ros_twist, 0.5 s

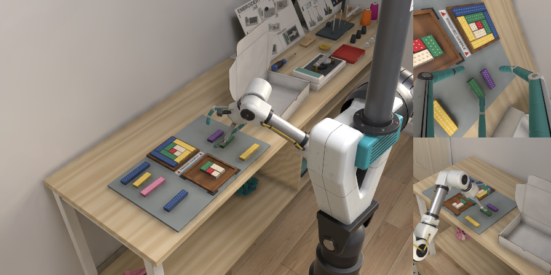R 628 -159 71, 57 9 -82, 54 -79 28, 96, tips 0 -55 200, 47 27 199, -47 27 199. Base. Camera -324 711 1094, 59 -50 -63, -68 -73 -6

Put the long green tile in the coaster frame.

twist: {linear: {x: 0.011, y: -0.033, z: -0.030}, angular: {x: 0.00, y: 0.00, z: 0.01}}
gripper: {position: 0.097}
thumb: {thumb_x: 0.000, thumb_y: 0.000, thumb_z: 0.000}
index: {index_x: 0.000, index_y: 0.000, index_z: 0.000}
middle: {middle_x: 0.000, middle_y: 0.000, middle_z: 0.000}
cmd_vel: {linear: {x: 0.000, y: 0.000}, angular: {z: 0.000}}
